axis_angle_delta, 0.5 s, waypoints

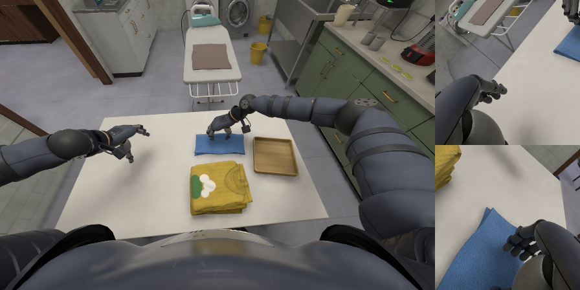R 527 -10 52, -1 2 -100, -2 100 2, 52, tips 15 14 125, 21 80 125, 4 81 125, -12 81 122, -27 83 109. L 416 302 152, 9 1 -100, -96 26 -8, 96, tips 16 12 123, 21 -106 124, 4 -106 125, -13 -107 122, -28 -104 102. Base. Head 0 57. Camera 120 0 622, 54 0 -84, 0 -100 0

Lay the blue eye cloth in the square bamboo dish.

right position: -0.1 0.0 -0.6; rotation: 0.23 -0.11 -0.97 0.1; gripper: 5.2; thumb: 0.0 0.0 0.0; index: 0.0 0.1 0.0; middle: 0.0 0.0 0.0; ring: 0.0 0.0 0.0
left position: 0.0 0.0 0.0; rotation: 0.22 0.92 0.31 0.1; gripper: 9.6; thumb: 0.0 0.0 0.0; index: 0.0 0.0 0.0; middle: 0.0 0.0 0.0; ring: 0.0 0.0 0.0; little: 0.0 0.0 0.0
base: 0.0 0.0 0.0
head: -0.1 0.0
